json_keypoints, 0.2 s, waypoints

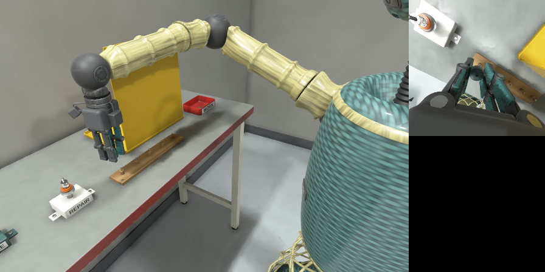R 733 24 102, 2 0 -100, -9 -100 0, 25. Base. Camera 334 537 502, 21 -83 -52, -98 -22 -4
{"arm": {"points": [730.8, 24.1, 221.8, 735.1, 46.6, 101.9, 730.9, 1.7, 101.8]}, "base": [0.0, 0.0, 0.000]}

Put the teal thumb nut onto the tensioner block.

{"arm": {"points": [739.4, 44.8, 234.1, 747.1, 63.2, 114.8, 748.6, 31.7, 114.2]}}
